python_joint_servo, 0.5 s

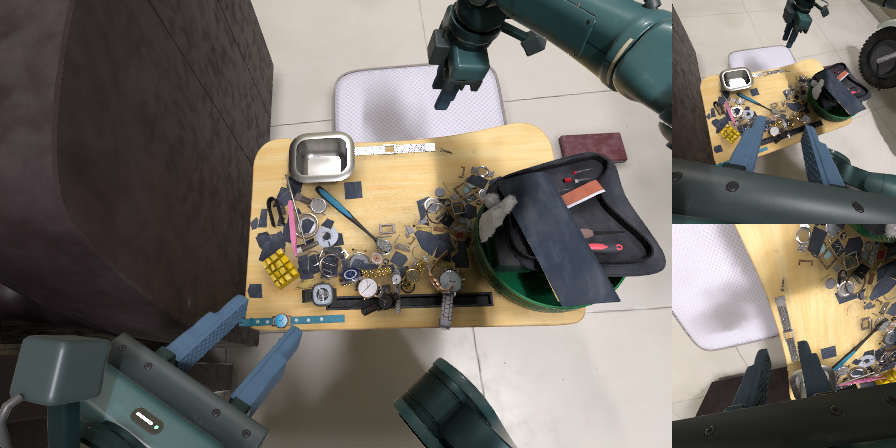R joints 34 40 -20 39 55 -71 -67, 488 -509 173, 12 12 -99, -70 71 1, 30. L joints 18 4 -39 122 38 -87 162, 359 -84 419, 19 -71 -67, -96 -26 0, 40. Torso joints 161. Camera 274 -127 729, 31 -17 -94, -71 -70 -10
right.servo_j([0.596, 0.698, -0.345, 0.689, 0.963, -1.237, -1.177])
right.gripper.move(0.030)
left.servo_j([0.321, 0.077, -0.672, 2.126, 0.667, -1.523, 2.827])
left.gripper.move(0.040)
torso.move(0.161)

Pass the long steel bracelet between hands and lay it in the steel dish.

right.servo_j([0.594, 0.702, -0.347, 0.697, 0.966, -1.239, -1.173])
left.servo_j([0.323, 0.074, -0.670, 2.127, 0.667, -1.529, 2.827])
torso.move(0.149)
